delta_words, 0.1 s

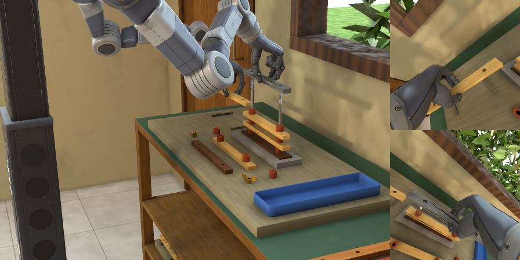R 196 422 1684, -2 100 -1, 93 2 36, 19, tips 15 29 124, 23 63 125, 6 63 125, -10 42 56, -22 42 51. L 112 543 1965, -3 100 -1, -93 -3 -35, 19, tips 16 -30 124, 24 -64 125, 7 -63 126, -10 -42 56, -22 -42 51. Base. Camera 675, -1 32 95, 100 2 0

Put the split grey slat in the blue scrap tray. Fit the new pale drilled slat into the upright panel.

R up 2 close 15t501516495i499493498m500492497r500500500l500500500 L right 0 close 15t501484495i499507498m499509497r500500500l501500500 B500500500
